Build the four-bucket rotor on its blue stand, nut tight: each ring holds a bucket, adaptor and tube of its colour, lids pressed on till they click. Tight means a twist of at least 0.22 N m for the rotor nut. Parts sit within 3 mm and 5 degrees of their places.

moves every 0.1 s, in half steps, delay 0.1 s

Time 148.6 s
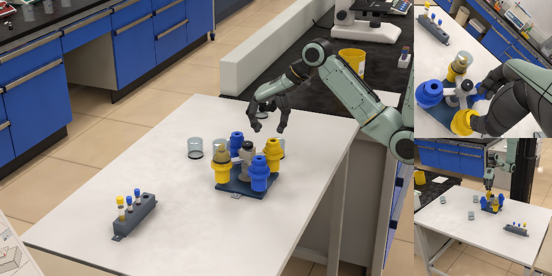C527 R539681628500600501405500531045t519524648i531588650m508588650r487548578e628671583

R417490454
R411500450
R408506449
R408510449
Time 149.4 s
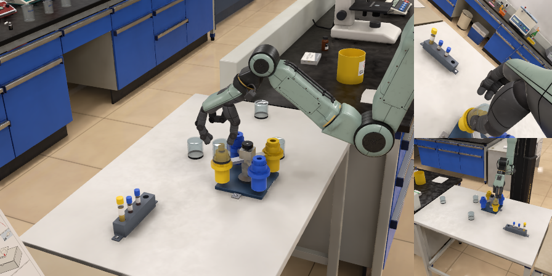C527 R499680605501600500405501531044t519524648i531588650m508588650r487548579e600666585

R408512449
R408512449
R408510449
R408510449
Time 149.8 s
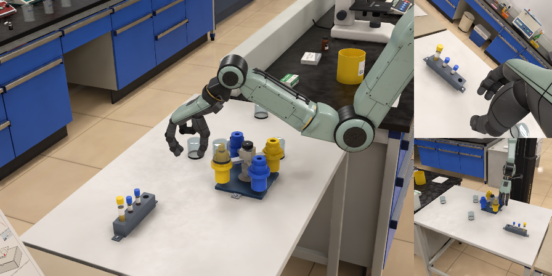C527 R481682594501600500405501530044t519524648i531588650m508588650r487548579e588661583

R409510451
R409512451
R412516452
R418520455
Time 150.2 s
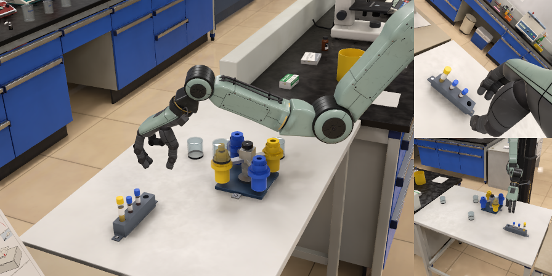C527 R461685583501600500405501530044t519524648i531588650m508588650r487548579e573652579

R431530463
R446540471
R467544483
R484540494
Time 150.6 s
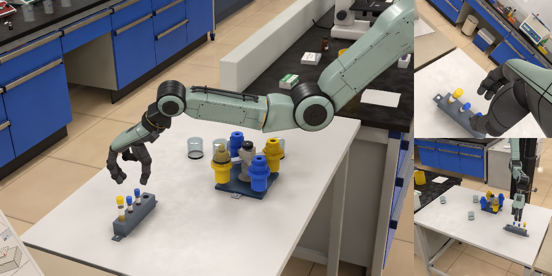C527 R445691574501600500405501530044t519524648i531588650m508588650r487548579e561641574

R496526500
hold
hold
hold
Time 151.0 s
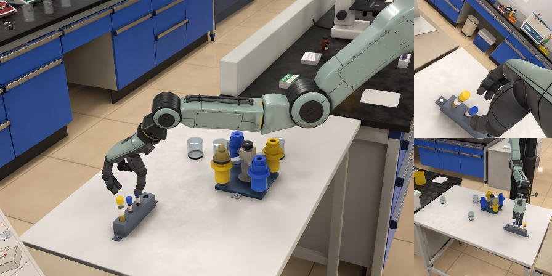C527 R443697572500600500405500530044t519524648i531588650m508588650r487548579e559639574

R503508501i500499500m500499500
R503516501t500504500i500495500m500495500
R503518501
R501514502t500504500i500495500m500495500
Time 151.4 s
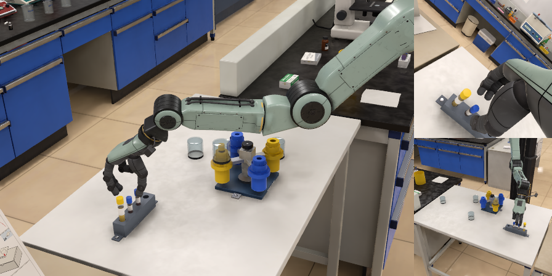C527 R444698573500600500405500530042t519525648i531586650m508586650r487548579e560640574

R501512502t500503500i500495500m500495500
R501512502t500503500i500495500m500495500
R500512500t500503500i500495500m500495500
R500508500t500504500i500495500m500495500
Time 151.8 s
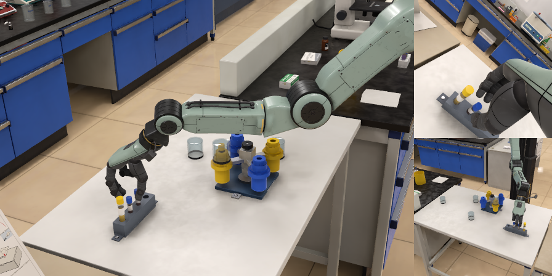C527 R444702573500600500405500530029t520530648i531579650m508579650r487548579e560640574

R500506500t500504500i500495500m500495500
R502506499t500504500i500495500m500495500
R500506500t500504500i500495500m500495500
Rt500504500i500495500m500495500
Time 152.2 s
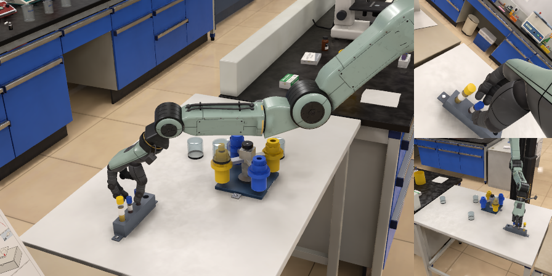C527 R444703573500600500405500530020t520534649i531573650m508574650r487548579e560640574

R500502500t500504500i500495500m500495500
Rt500504500i500495500m500495500
Rt500504500i500495500m500495500
Rt499500500i500494500m500495500
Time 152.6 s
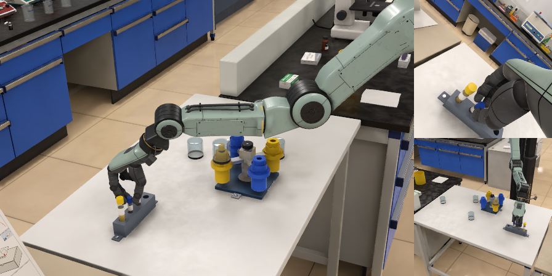C527 R444704573500600500405500530010t520538649i531567650m508567650r487548579e560640574

Rt500503499i499498499m500499499
Rt500509497i499498498m499497497r500501497
R501496502t501515496i498497498m499496497r500500496
R501476502
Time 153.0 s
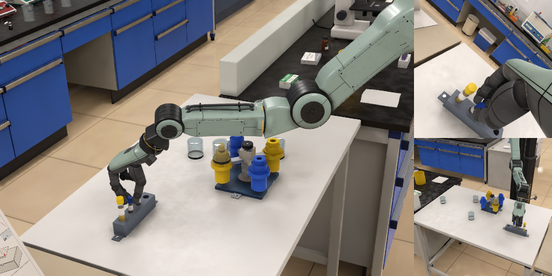C527 R444704573500600500405500530007t520540648i531565650m508566649r487549578e560640574

R500452500i499494498m500494498r500500497
R503434501t501510497i499492497r500500497
R508426503r500500497
R524434508499498498500r500501497
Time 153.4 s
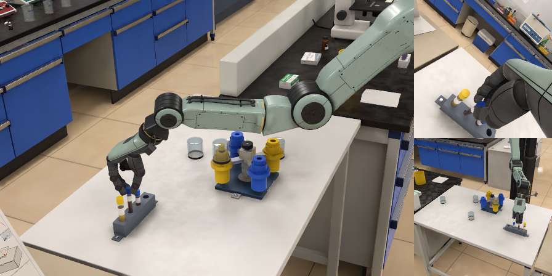C527 R444695573500600500405499530005t520541648i531566650m508566650r487549574e560641574

R543444515t500511497i498494498r500501497
R562458523499496498500
R576468528499494498500r500501497
R587478533
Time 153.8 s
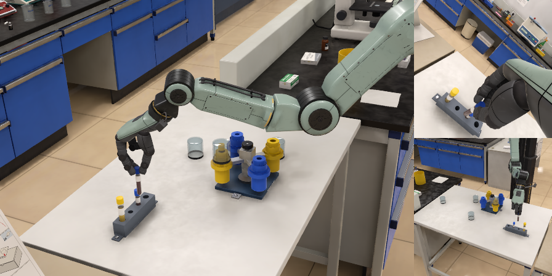C527 R453682576499600500404499529005t520541648i531565650m508565650r487549571e567647576

R592482533499496498500
R594484534501494497500r500502499
R597486535501494497500
R595486536499494498500
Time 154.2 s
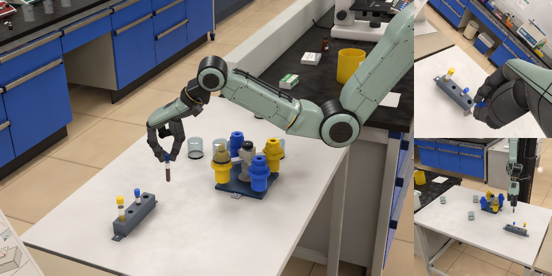C527 R475677584499600500403499524005t520541648i530565650m508565650r487551568e585660580

R595484536498494496500
R595484536500494496500
R594484534501494497500
R594484534501494497500
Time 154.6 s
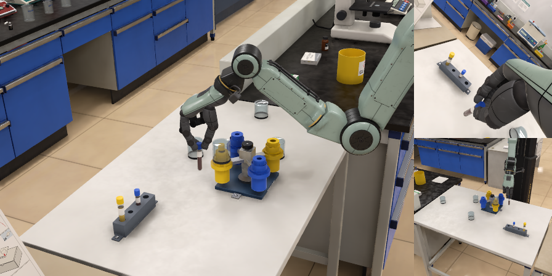C527 R494673591499600500402499521005t520541648i530565650m508565650r487552568e596664583

R597484535500494496500
R594484534
R593486535499496498500
R584492530499494498500
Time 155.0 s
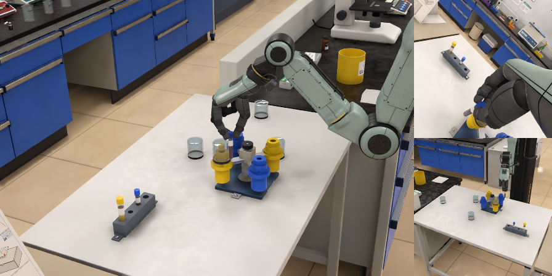C527 R517669599499600500401499516005t520541648i530565650m508565650r487552568e613669585

R570502526
R549516518500498496500
R525526510
R509520505
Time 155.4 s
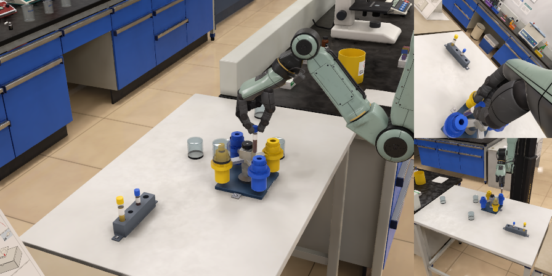C527 R530670604499600500401500514005t520541648i530565650m508565650r487552568e622671583

hold
hold
hold
R504500500
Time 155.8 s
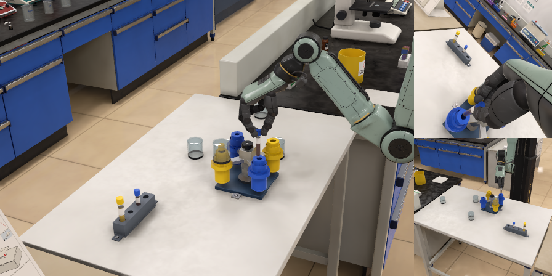C527 R531672605500600500401500514005t520541648i530565650m508565650r487552568e622671583

R507502501500498500500
R505504502
R501504502
R500510500
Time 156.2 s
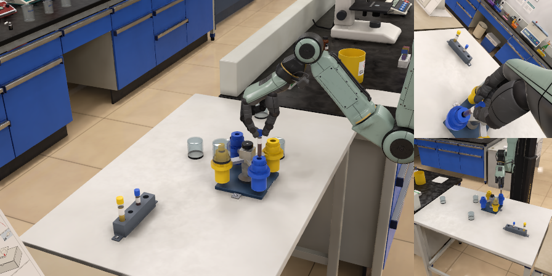C527 R532673605500600500401500513005t520541648i530565650m508565650r487552568e623671583

R500518500
R502528499
R501534497
R501536497
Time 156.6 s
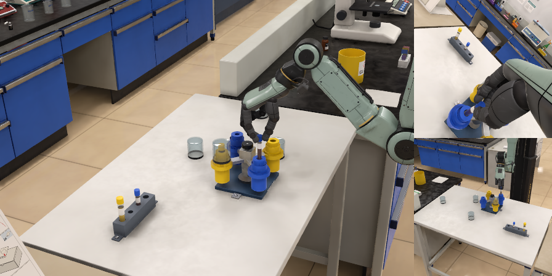C527 R532678605500600500401500513005t520541648i530565650m508565650r487552568e627671581

R502538499
R500538500
R502534499
R501526497
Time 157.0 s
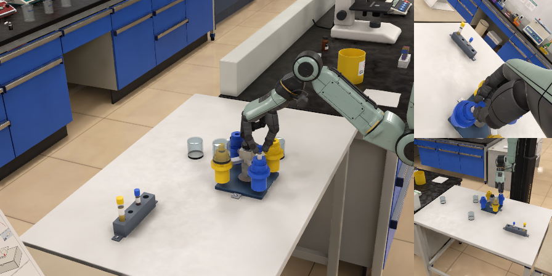C527 R532687604501600500401501513005t520541648i530565650m508565650r487552568e633672579

R499516498
R500508500
hold
hold
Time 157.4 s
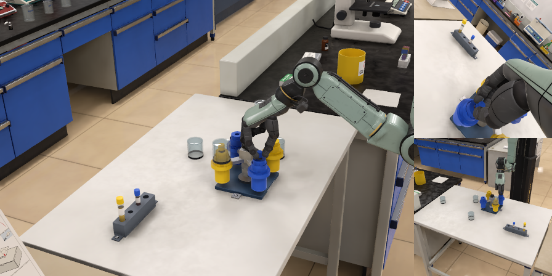C527 R532689604500600500401500513005t520541648i530565650m508565650r487552568e634672579

Rt500508498i499496499m499495498
R500498500t500503499i500498499m500498499
R500496500t500499500i500501500m500501500
R500496500
R500494500i500501500m500501500
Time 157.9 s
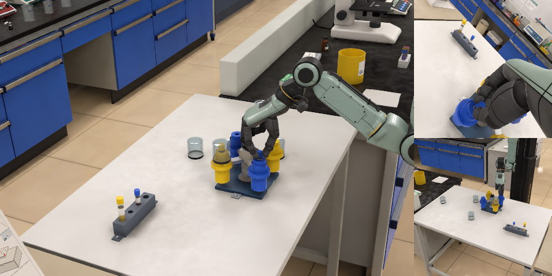C527 R532689604500600500401500513007t520540649i531566650m508566650r487552568e634672579

R500488500t500499500i500501500m500501500
R499472498t500497500i500503500m500503500
R495456498t500493500i500509500m500510500r500498503
R478454495t500491500i500513500m500513500r500497507
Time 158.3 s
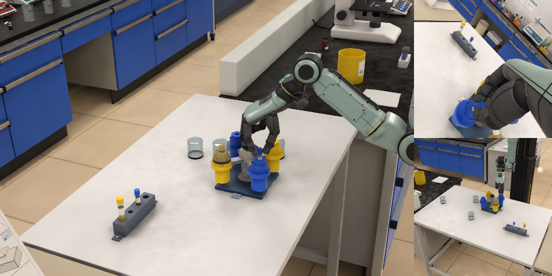C527 R532684604500600500401500513012t520537649i531569650m508569650r487552568e630672580

R460464491t500489500i500513500m500513500r500497508
R438480483t500494500r500499507
R421494480r500499505
R413506478t500501500
